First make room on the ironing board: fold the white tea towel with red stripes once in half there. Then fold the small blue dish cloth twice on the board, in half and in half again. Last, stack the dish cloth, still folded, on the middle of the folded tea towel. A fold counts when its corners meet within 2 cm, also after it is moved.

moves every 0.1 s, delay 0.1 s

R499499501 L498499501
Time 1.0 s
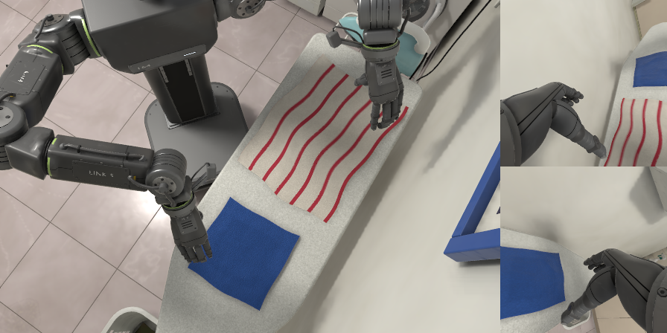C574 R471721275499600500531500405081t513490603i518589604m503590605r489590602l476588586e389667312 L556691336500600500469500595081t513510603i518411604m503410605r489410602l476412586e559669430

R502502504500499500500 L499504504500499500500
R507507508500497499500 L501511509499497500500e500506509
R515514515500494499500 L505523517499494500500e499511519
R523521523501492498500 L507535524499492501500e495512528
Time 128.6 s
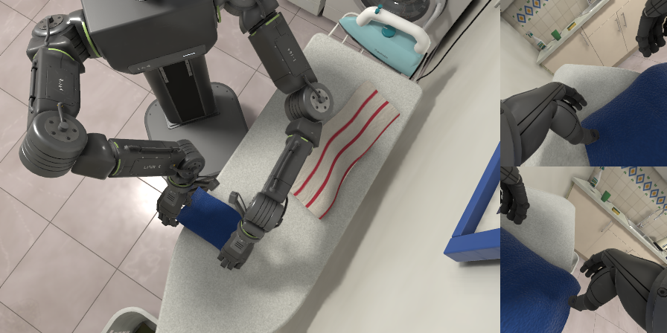C574 R451766293506600493442498418045t513511604i518569605m503568605r490568602l477570592e408672311 L485766270492600503557502582046t513490604i518431605m504431605r490431602l477430592e533732354

R498469498 L497469499
R498477499 L498477499
R499487499 L499487500
hold
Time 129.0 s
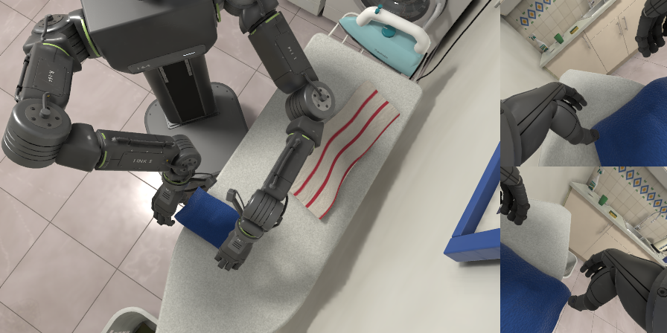C574 R451757292506600493442498418045t513511604i518569605m503568605r490568602l477570592e404666313 L484758270492600503557502582046t513490604i518431605m504431605r490431602l477429592e533728353

hold
hold
hold
R499500503498498501500t500496500i500503500m500504500r500504500l500503500 L499500503
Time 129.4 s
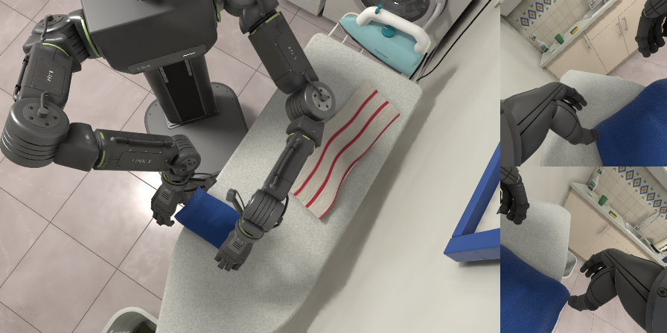C574 R451757292506600493442498418045t513511604i518569605m503568605r490568602l477570592e404666313 L484757269492600503557502582046t513490604i518431605m504431605r490431602l477429592e533728353

R498500505496494501500 L498500506501500499500
R496500508493490502500t500497500l500503500 L498499509502499499500
R495500510491486502500l500501500 L498499512502499498500
R494501511489484502500 L498499514502499498500
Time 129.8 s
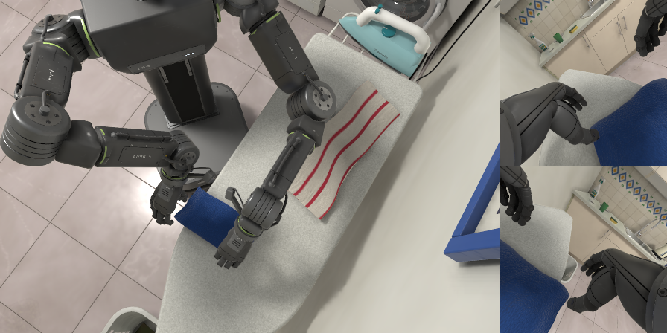C574 R450757294504599487451491413052t513507604i518571605m503572605r490572602l477574591e405665314 L484757272493600505557500582046t513490604i518431605m504431605r490431602l477429592e534728353

R493501512488482502500e509495506 L498499515503499498500
R493501512487481502500 L498499515503499498500e506495502
R493501513487481503500 L498499515504499498500e507492502
R493502513487481503500 L498499515503500497500e508490502
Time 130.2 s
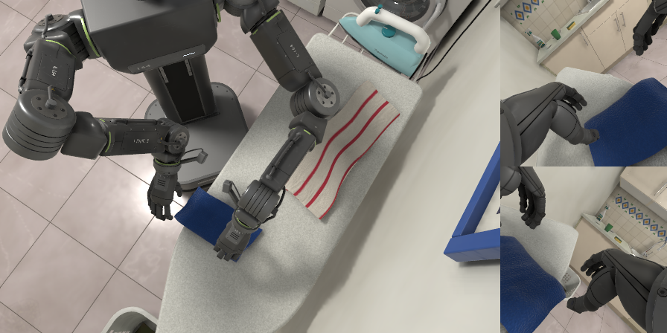C574 R448758297506596473472476407052t513507604i518571605m503572605r490572602l477574592e409663316 L484757277496600508556496583046t513490604i518431605m504431605r490431602l477429592e537727355

R493502513487482503500e522496510 L497500515504500497500e507491502
R494501511489484502500e525493514 L497499515e507491502
R497499507e519494512 L498499515503499498500e506492502
L498499511e504494501
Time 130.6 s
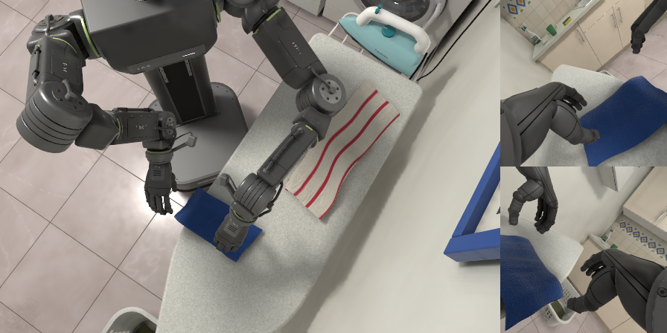C574 R446758300509592463490464407052t513507604i518571605m503572605r490572602l477574592e414662318 L483758281498599511555492583046t513490604i518431605m504431605r490431602l477429592e539725356

hold
R499500500500500500500 L499500502501500500500
hold
hold
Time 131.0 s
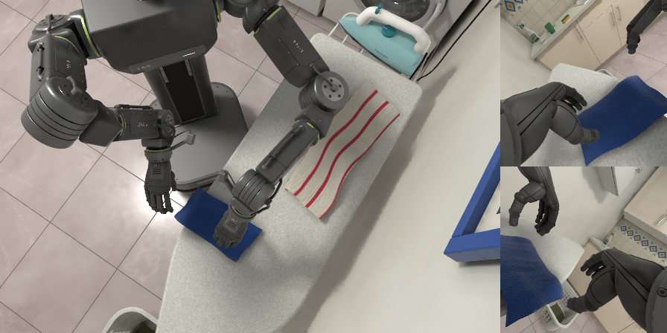C574 R446758300509592462492463408052t513507604i518571605m503572605r490572602l477574592e417661320 L483758283499599513555490583046t513490604i518431605m504431605r490431602l477429592e540723356

R500499501500497501500e494501496 L499499502
R501499501500493501500e487503492 L498500504501500499500e500494498
R502499499501487502500e474507485 L497501506502500498500e501491498
R501500498501483502500e462512480 L497502507503499498500e501490498
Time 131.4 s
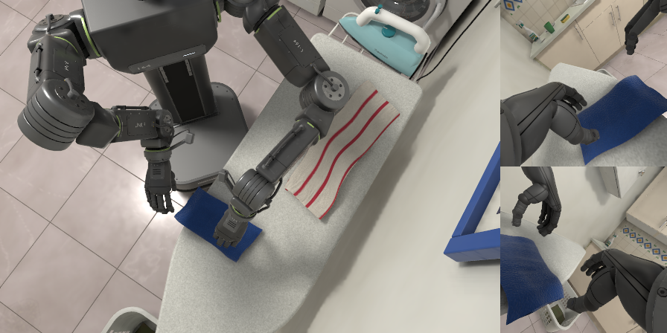C574 R447758300511592463499463407052t513507604i518571605m503572605r490572602l477574592e413662318 L483758284500599514555488583046t513490604i518431605m504431605r490431602l477429592e541721356

R500501498500479503500e452518477 L497502508504499498500e501491498
R500501498499478503500e447521479 L497502509504499498500e501491498
R502501498499477502500e445520483 L497502510504499497500e500490498
R502500497499477502500e446518488 L498502510504499497500e500490498
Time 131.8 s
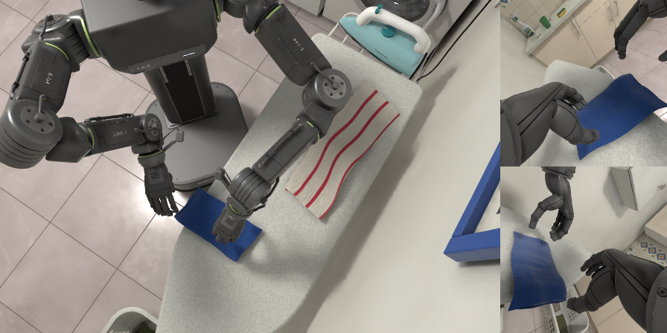C574 R448758299516593467524464410052t513507604i518571605m503572605r490572602l477574592e396668311 L482759287503598518553483583046t513490604i518431605m504431605r490431602l477429592e541718356

R503500498500476503500e447516493 L498502510504499497500e500490497
R503500498500476503500e450515497 L498502511505500497500e500491497
R503500498500476503500e453513500 L498502510504500497500e499491497
R503500497500477502500e458512502 L497502510504499498500e499491497
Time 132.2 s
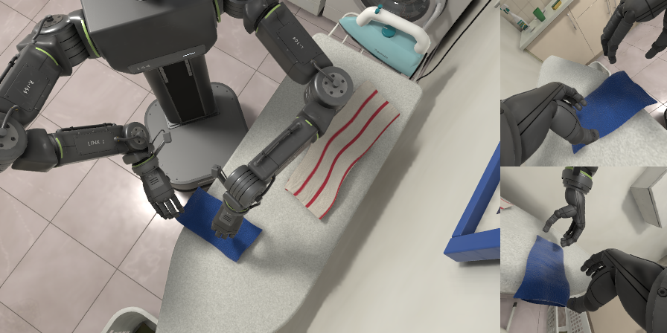C574 R449759299521594472550465420052t513507604i518571605m503572605r490572602l477574592e379673310 L482760291506597523552477582046t513490604i518431605m504431605r490431602l477429592e542715355

R503500497500477502500e462511504 L497503510504499498500e499490497
R502501498499477501500e464514505 L498503510504499498500e498491498
R499502501496478497500e460525505 L498504510504499498500e499492497
R495504503493481493500e453540506 L498505510503499498500e499493498
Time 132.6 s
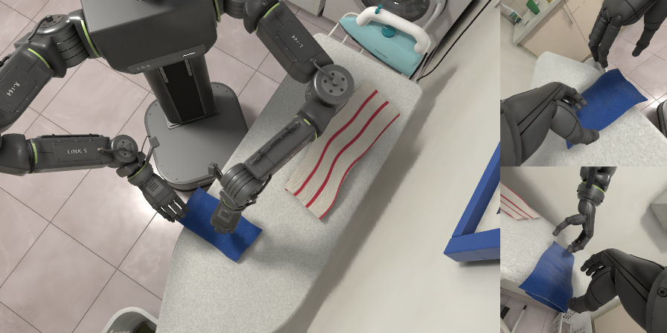C574 R450759298527594477570465438052t513507604i518571605m503572605r490572602l477574592e365678312 L481761294508596528550472582046t513490604i518431605m504431605r490431602l477429592e542711354

R491507506490487488500e447559510 L498505509502500498500
R488508507488493484500e446568516 L498505507
R486509509487497481500e450571523 L499506505e499504500
R485510509487499480500e458566528 L500505505501500500500e500502500
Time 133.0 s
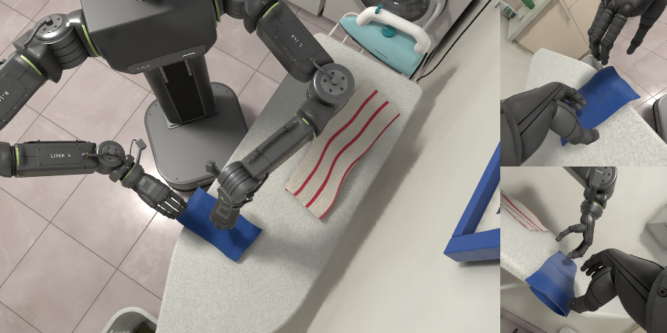C574 R448761299542586471571449451052t513507604i518571605m503572605r490572602l477574592e352693315 L481763296510595530550469581046t513490604i518431605m504431605r490431602l477429592e542711354

R486512510487500479500e469559528 L500505504
R488516512487500480500e481549522 L500505504
R491519514487500480500 L500505503
R493522516487500480500 L500505503
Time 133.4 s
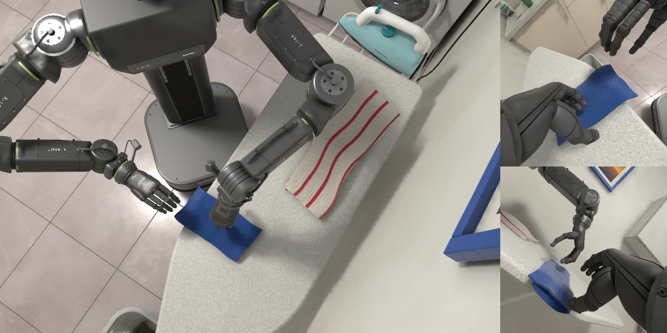C574 R444766303562566457555425464052t513507604i518571605m503572605r490572602l477574592e340717325 L480765297510595530550469581046t513490604i518431605m504431605r490431602l477429592e542712355

R496524517488500480500 L500505503
R498525518489500481500 L500505503
R499522516491500484500e516535503 L500504503
R499516513493500488500e512528505 L500503502
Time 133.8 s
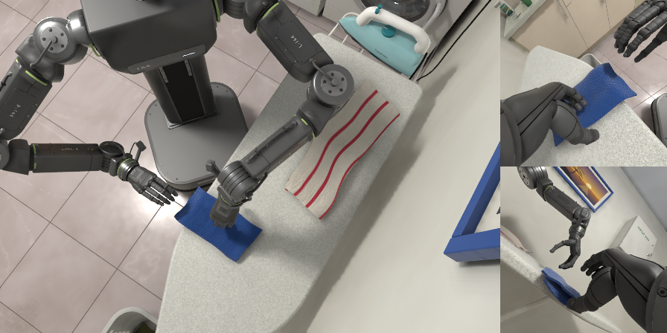C574 R443773307573546449538411474052t513507604i518571605m503572605r490572602l477574592e343726325 L480767298510595530550469581046t513490604i518431605m504431605r490431602l477429592e542712355

R499509508e506516504
Re503508502
hold
hold
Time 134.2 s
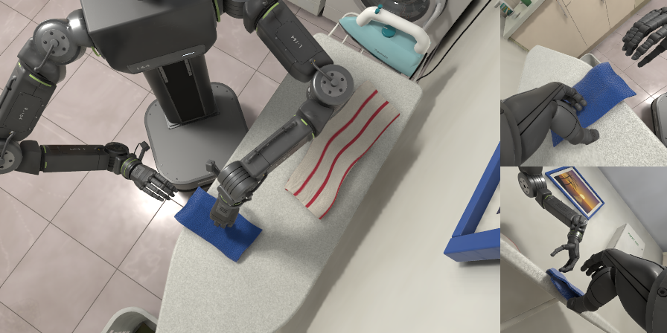C574 R443776310576538447531407478052t513507604i518571605m503572605r490572602l477574592e346734327 L480767298510595530550469581046t513490604i518431605m504431605r490431602l477429592e542713355

hold
hold
hold
L501500502
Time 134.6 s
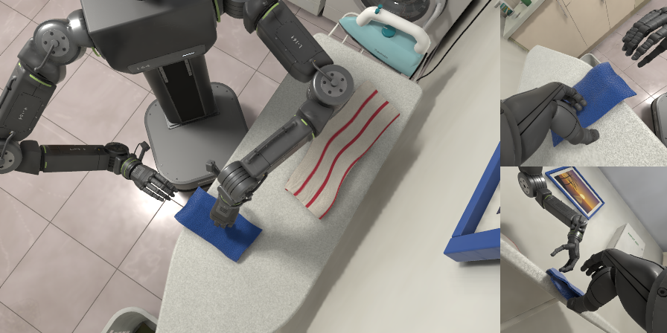C574 R443776310576538447531408478052t513507604i518571605m503572605r490572602l477574592e346734327 L480767298510595530550469581046t513490604i518431605m504431605r490431602l477429592e542713355

hold
hold
hold
L501505502
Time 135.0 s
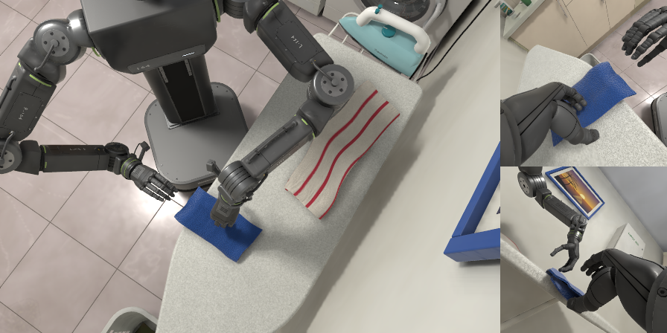C574 R443776310576538447531408478052t513507604i518571605m503572605r490572602l477574592e346734327 L480768298510595530550469581046t513490604i518431605m504431605r490431602l477429592e542713355

L501510502
L501514501
L500514501
L499513501
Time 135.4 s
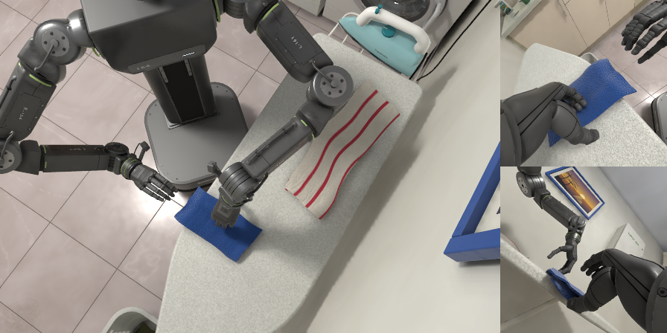C574 R443776310576538447531408478052t513507604i518571605m503572605r490572602l477574592e346734327 L481772298510595531550469581046t513490604i518431605m504431605r490431602l477429592e542715355

L500510501
L500506501
hold
hold
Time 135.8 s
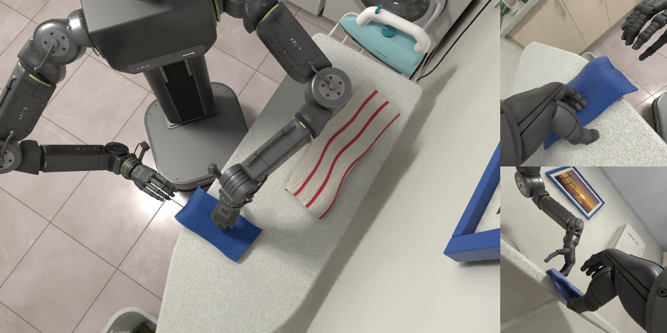C574 R443776310576538447531408478052t513507604i518571605m503572605r490572602l477574592e346734327 L480774298510595530550469581045t513490604i518432605m504432605r490432602l477429592e542716355

Li500500501m500499501
hold
Li500499501m499499501
L499501500
